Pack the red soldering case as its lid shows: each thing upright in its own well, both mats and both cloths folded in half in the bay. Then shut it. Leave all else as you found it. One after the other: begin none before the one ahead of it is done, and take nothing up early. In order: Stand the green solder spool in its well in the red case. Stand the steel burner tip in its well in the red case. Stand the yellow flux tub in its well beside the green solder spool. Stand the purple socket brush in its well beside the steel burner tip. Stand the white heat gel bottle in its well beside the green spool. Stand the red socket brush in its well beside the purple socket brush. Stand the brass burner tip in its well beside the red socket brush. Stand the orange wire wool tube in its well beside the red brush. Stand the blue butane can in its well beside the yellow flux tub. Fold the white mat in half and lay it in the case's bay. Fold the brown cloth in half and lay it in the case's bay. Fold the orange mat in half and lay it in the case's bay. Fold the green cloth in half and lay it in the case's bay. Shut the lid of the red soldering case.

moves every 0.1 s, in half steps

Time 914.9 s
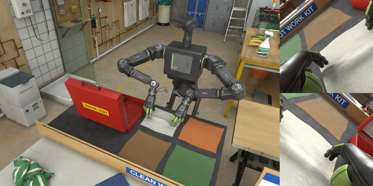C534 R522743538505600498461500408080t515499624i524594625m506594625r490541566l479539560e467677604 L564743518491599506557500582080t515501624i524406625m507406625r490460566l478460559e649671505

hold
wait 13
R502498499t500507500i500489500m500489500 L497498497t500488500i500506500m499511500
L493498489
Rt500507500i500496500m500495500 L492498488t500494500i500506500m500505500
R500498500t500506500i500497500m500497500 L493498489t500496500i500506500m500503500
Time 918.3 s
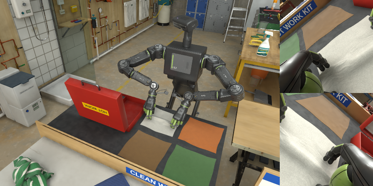C534 R522747537505600497461499408057t515511624i523583625m506583625r490540566l479539560e468679603 L563747515491599506557500582056t515489624i523418625m506418625r490460566l478461560e648673505

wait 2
Rt500512500i501488500m500488500 Lt500488500i500512500m500511500
Lm500512500
Rt500512500i500488500m500488500 Lt500488500i500512500m500512500
R501500504502500499500t500503500i500494500m500495500 Lt500501500m500506500
Rt500502500m500495500 Lt500499500i500501500m500501500
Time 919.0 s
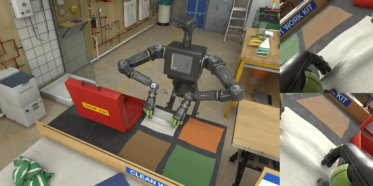C534 R522747537504600498461500408033t515523624i524569626m507573625r490540566l479539560e468679603 L562747515491599506557500582039t515484625i524431626m506428626r490460566l478461560e648673505

Rt500498500m500499500 Lt501494499i500502499m500503499r500500499l501500499
Rt500504499i499497499m500496499r500500499l500500499 Lt501489498i500504499m500505498r500500497l501500497
Rt500508498i499494498m499494498r500500497l500500497 Lt501486498i500505499m500506499
Rt500501500i500498500m500499500r500500499l500500499 Li500504499m500505499r500500497
Rt500503500i500498500m500498500r500500499 L500500500498500501500t501490499i499504500m500503500r500500497l501500498
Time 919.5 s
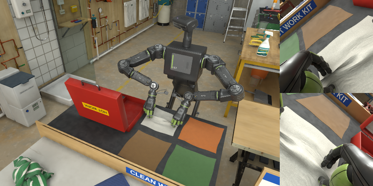C534 R522747537505600498461500408025t515527623i523565625m506569624r490540565l479539558e468679603 L562748515491599506557500582023t516473623i524436624m506434624r490460563l479461557e648673505

Rt500506499i500497499m500497499r500500498l500501498 Lt500493499i499504500m500504500l501500498
Ri500496499r500500497l501501497 Lr500500497l500500498
Rt500504500m500497500 Lt500498500i500503500m500504500r500500497l500500498
Rt500499501i500500501m500499501r500500497l501501498 Lt500501501m500503500l500500498
Rt500497501l500500498 Lt500502501r500499499l500499499
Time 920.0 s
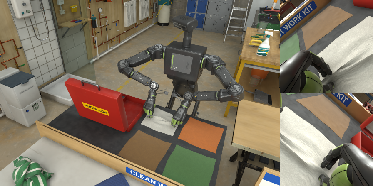C534 R522747537505600498461500408017t515532623i523562625m506566624r490540561l479541555e468679603 L562747515491599505557501582016t516469623i523440625m507436625r490460559l479461553e648673505

Ri500500501r500501498 Lr500498500l500499500
Rm500499500r499501500l500499500 Lt500502500r500499502l500499502
Rt500499500r499501501l500500502 Li501501500r500500503l500500502
Rt500499501r500500502 Ll500501503
Rm500500501r500500503l500500502 Lt499502501r500500503
Rt500499501 Li500500501l501501502
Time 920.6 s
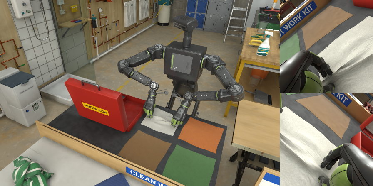C534 R522747537505600498461500408019t515530624i523561625m506566625r490541563l478540556e468679603 L562747515491599505557501582017t515471624i524440625m507437625r490459563l478461557e648673505

Ri500499500r500500502l501499502
R502500501m500499500 Lm500501500r500500501l500500501
Rt500505498i500496499m500497499 Lt500496499i499503499m500504500l500500501
Rt501513496i499493498m500493498r500500499l500500499 Lt501488497i499507498m499507498r500500499l500499499
Rt502520493i499490497m500490496r500500497l500500497 Lt502481494i498511496m499511496r500500497l501499498
Rt502518494i499492497m500491497 Lt502481494i498511496m499511496
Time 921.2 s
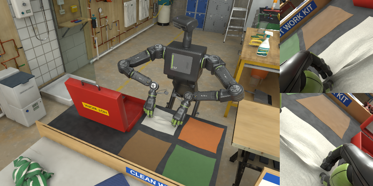C534 R522747537505600498461500408002t516540621i523555623m506560623r490541563l479539557e468679603 L562748515491599506557501582004t516463622i523444625m506443623r490459563l479460557e648673505

Ri499494498m500494498r500500497l501501498 Lr500500497l500500498
Rt501511496r500500497l501501498 Li499510497r499500497l500500498
Rt501511496i498492498m499495499l501501498 L502502501t501486494m500507497l500500498
Rt501512495i498491497m499495498r500501497l500500498 Li498512496m500508497r500499497l500499498
Rm499494498l500500498 Lt501485494l500499498
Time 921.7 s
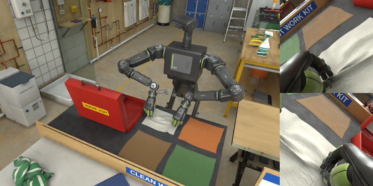C534 R522747537505600498461500408000t516542621i523555624m506556623r490541559l479540553e468679603 L562747515490599505557501582001t517461622i524444625m506445623r490459559l479460554e648673505

Rt501513495i499490497l500501498 Lm499508497r500499498l500499498
Rm500495498r499501498 Lt501484494i498512496r500499498l500499498
Rt501514495l500501499 Lm499508496
Ri498490496m500494498r499501499 Lt501483494r499499499
Rt501515494i497489496r500501499 Lm500509496
Li497512495
Lt501482493r500499500
Rm500494497 Li497513495
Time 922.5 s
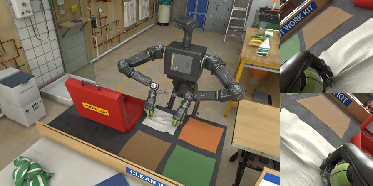C534 R522747537505600498461500408000t516542622i523554625m505554623r490543556l478541551e468679603 L562747515490599505557501582001t516461623i523445625m506446624r490457556l478458551e648673505

R501498502t501516493i498488495 L503502503m499509496
R501494502 L503500503e495490497
R500490500 L503496503e495488497
R500488500 L503492503m500509495e500496500
R501486502 L503486503t501482493i497513495m500509495e500494500
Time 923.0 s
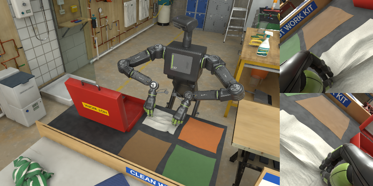C534 R522746537505600498461500408000t516542622i524554625m506553623r490543556l478541551e468678603 L563746515491599506557501582000t516461623i524445626m506447624r490457556l478458551e648672505

R501482502 L501482502e499488498
R501480502 L500480500e500492500
R501480502 L500480500i497514495e504490499
R501480502 L501478502t501481493
R501478502 L501478502m499509495
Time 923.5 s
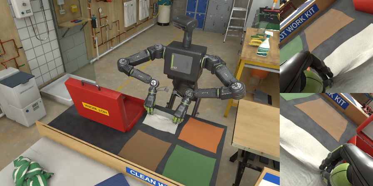C534 R522741537505600498461500408000t516542622i524554625m506553623r490543556l478541551e467675603 L563741515491599506557501582000t516461623i523446626m506448624r490457556l478458551e649669505

R501480502 L501480502t501481492i498514494
R501482502 L501480502t501480492i498515494m499510495
R500482500 L501482502
R500484500 L500484500
R501488502 L502490499
